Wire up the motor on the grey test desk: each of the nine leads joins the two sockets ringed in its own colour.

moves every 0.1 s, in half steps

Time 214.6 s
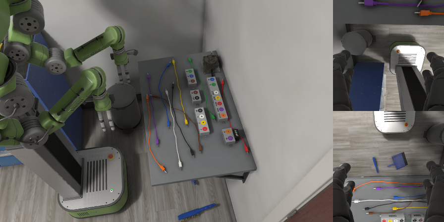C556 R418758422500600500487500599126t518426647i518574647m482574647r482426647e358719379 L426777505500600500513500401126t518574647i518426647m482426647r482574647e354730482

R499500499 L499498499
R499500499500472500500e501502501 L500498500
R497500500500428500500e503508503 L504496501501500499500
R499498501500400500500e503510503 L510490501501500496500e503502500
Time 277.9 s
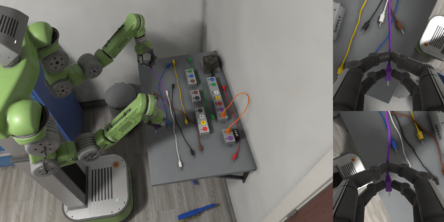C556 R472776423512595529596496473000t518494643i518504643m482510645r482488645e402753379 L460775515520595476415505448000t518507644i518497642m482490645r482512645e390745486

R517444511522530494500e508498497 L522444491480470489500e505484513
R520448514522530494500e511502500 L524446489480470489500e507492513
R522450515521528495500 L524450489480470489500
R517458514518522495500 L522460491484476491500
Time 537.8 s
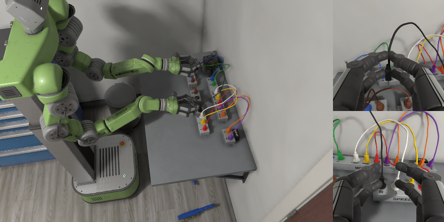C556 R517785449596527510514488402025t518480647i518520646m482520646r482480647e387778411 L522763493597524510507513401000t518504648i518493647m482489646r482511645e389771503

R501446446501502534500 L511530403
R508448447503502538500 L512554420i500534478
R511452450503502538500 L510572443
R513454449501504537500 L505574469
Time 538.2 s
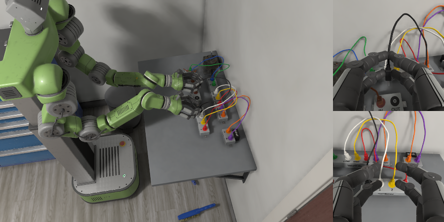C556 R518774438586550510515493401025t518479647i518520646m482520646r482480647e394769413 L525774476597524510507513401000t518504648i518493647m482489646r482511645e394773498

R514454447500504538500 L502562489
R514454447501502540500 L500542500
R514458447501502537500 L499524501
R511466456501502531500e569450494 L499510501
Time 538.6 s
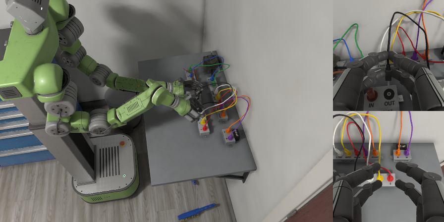C556 R521766426569572509515498401025t518479647i518520646m482520646r482480647e410757413 L525785474597524509507513401000t518504648i518493647m482489646r482511645e394776498

R508474469501502523500e555468494
R502486483499502513500e532486498
Re511496500
hold
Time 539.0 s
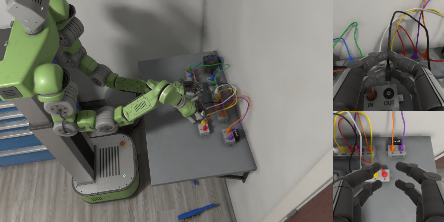C556 R522763421561579508514500401025t518479647i518520646m482520646r482480647e418753412 L525785474597524509506513401000t518504647i518494647m482489646r482511645e394776498

hold
hold
hold
R497500503
hold
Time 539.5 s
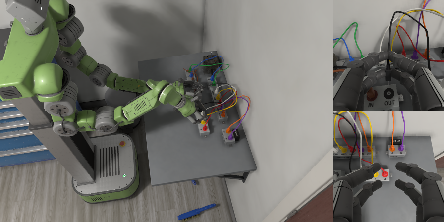C556 R522763422561579508514500401025t518479647i518520646m482520646r482480647e418753412 L525785474597524509506513401000t518504647i518494647m482489646r482511645e394776498

R497498503
hold
hold
hold
L492512503496500499500
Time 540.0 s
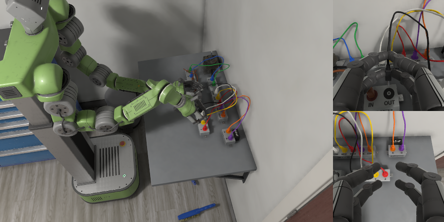C556 R522763422561579508514500401025t518479647i518520646m482520646r482480647e418753412 L525785474597524509506513401000t518504647i518494647m482489646r482511645e394776498

L487526505493500499500
L489526503
L494518503
L497512500
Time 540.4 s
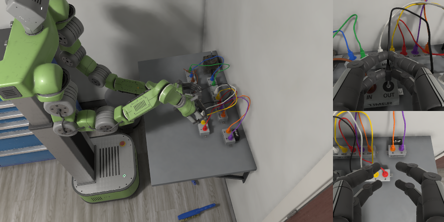C556 R522763422561579508514500401025t518479647i518520646m482520646r482480647e418753412 L524790475597524509507510401000t518503647i518494647m482489646r482511645e392778499

L497510500
hold
L494504500
L484504502
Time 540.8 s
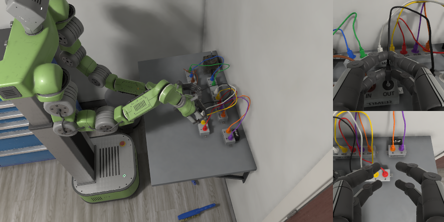C556 R522763422561579508514500401025t518479647i518520646m482520646r482480647e418753412 L524791475597524509507510401000t518503647i518494647m482489646r482511645e392778499

L479504502
L483504503
L490502502
L493502502
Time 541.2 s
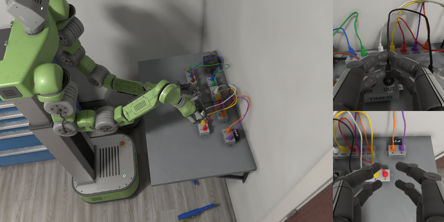C556 R522763422561579508514500401025t518479647i518520646m482520646r482480647e418753412 L521791475597523508506509401000t518503647i518494647m482489646r482511645e389779500

hold
L493504502
L493516502
L493528502
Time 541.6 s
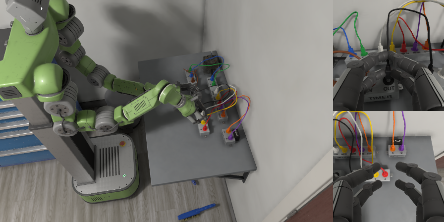C556 R522763422561579508514500401025t518479647i518520646m482520646r482480647e418753412 L521793475597523508506509401000t518503647i518494647m482489646r482511645e389779500

L493534502
L493534502
L493538502
L496534502
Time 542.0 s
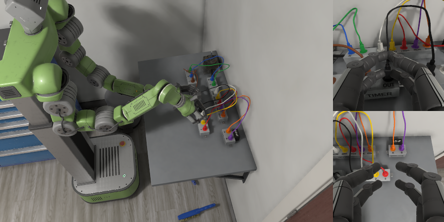C556 R522763422561579508514500401025t518479647i518520646m482520646r482480647e418753412 L521795475597521509507509401000t519503647i518494647m482488646r482510645e390780500

L493532502
Lr500470483
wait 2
Lm500532481
hold
L494520503
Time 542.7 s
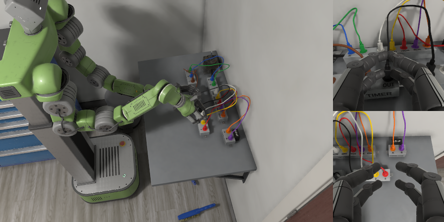C556 R522763422561579508514500401025t518479647i518520646m482520646r482480647e418753412 L521795475597521509507509401000t519503647i518494647m482488646r482510645e390780500

L494502503
L493494502
L494496500r500470482
L494496500
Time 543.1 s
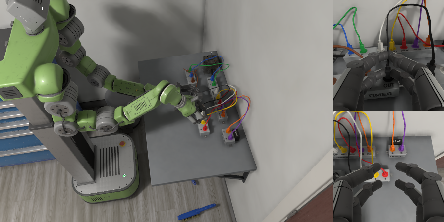C556 R523763422561579508514500401025t518479647i518520646m482520646r482480647e418753412 L521795475597524509506509401000t518503647i518494647m482488646r482511646e389780500

hold
hold
R473488497t500494500i500506500m500506500r500494500 L494498500t500479487i500531481m500529484r500473485
R449478493t500489500i500511500m500512500r500489500e476516496 Lt500493494i500515491m500516492r500486493e500496500
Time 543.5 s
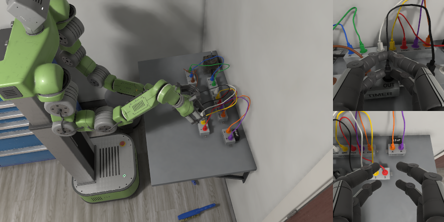C556 R519761421561579508514500401031t518476647i518523646m482522646r482477647e416753412 L521795475597524509506509401000t518503647i518493647m482488646r482511646e389780500

R439474492501500499500t500485500i500516500m500517500r500484500e473522497 Lt500509499i500496499m500500499r500502500e500494500
R443478493t500488500i500513500r500487500e479518496 Lt500514500i500488500m500494500r500507501e501494499
R465486497e489506498 Lt500513501i500486501m500493500r500507501
Re499500499 Lt500508501i500487501m500493501r500506501
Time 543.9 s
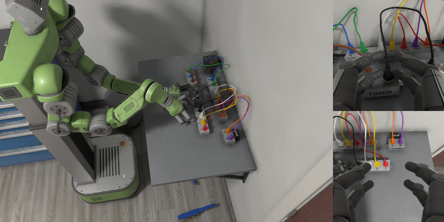C556 R509757420562578509514500401059t518463647i518537646m482537646r482463647e411757411 L520794475597524509506510401019t518517647i518483646m482483646r482517647e389779500

L497498500t500502500i500495500m500497500r500502500
L490494502i500500501
L476480499i500502500m500501500
L465466497
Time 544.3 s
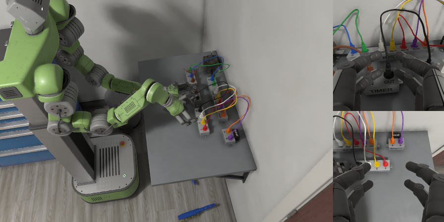C556 R510758420561579509514500401060t518462647i518538646m482537646r482462647e411756412 L517792475597524509506509401021t518518647i518481647m482481646r482518647e387778501

L457450496497498506500
L459440497498496514500
L469440498494496524500
L477444498492496531500t500503500i500497500m500497500r500503500
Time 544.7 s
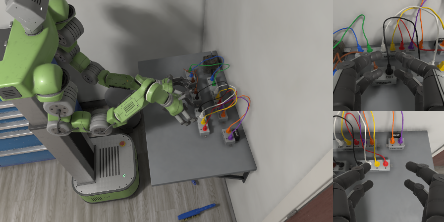C556 R510758420561579509514500401060t518462647i518538646m482537646r482462647e411756412 L510780474593537510508507401021t518518647i518481646m482482647r482518647e383774502

L480444498491494536500t500509500i500492500m500492500r500509500
L481444496491494536500t500514500i500487500m500486500r500514500
L483442498491494536500t500516500i500483500m500483500r500517500
L484442499491494536500
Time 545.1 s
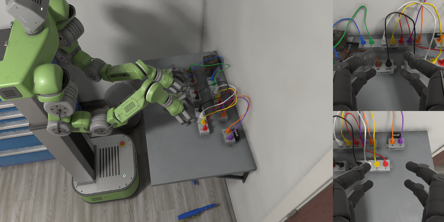C556 R510758420561579508514500401060t518462647i518538646m482537646r482462647e411756412 L506769473579560510511503401051t518534647i518467647m482467647r482533647e391765498

L484442499491494536500t500506500
L486446500491496536500
L489456500492496529500
L490466502495496520500
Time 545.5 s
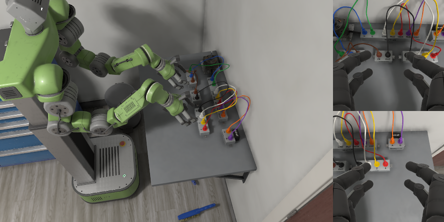C556 R510758420561579508513500401060t518462647i518538646m482537646r482462647e411756412 L503759473564577508513500401060t518538647i518462646m482462647r482538647e402752494

L493482502498498511500
hold
hold
hold
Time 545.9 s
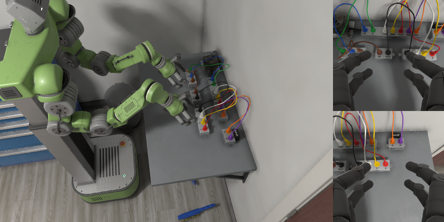C556 R510758420561579509514500401060t518462647i518538646m482537646r482462647e411756412 L502758473561579508514499401060t518538647i518462646m482462647r482538647e404749494

hold
hold
hold
hold
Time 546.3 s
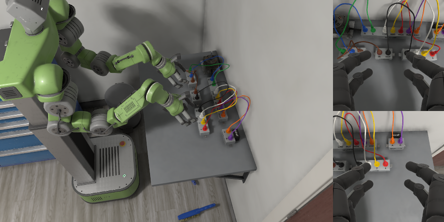C556 R510758420561579509514500401060t518462647i518538646m482537646r482462647e411756412 L503758473561579508514500401060t518538647i518462646m482462647r482538647e404749494

hold
hold
hold
hold
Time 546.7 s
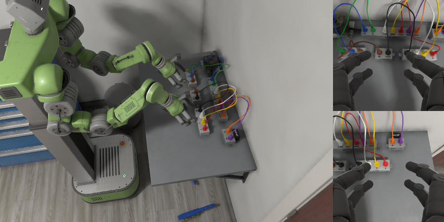C556 R510758420561579509514500401060t518462647i518538646m482537646r482462647e411756412 L503758473561579508514500401060t518538647i518462646m482462647r482538647e404749494

done
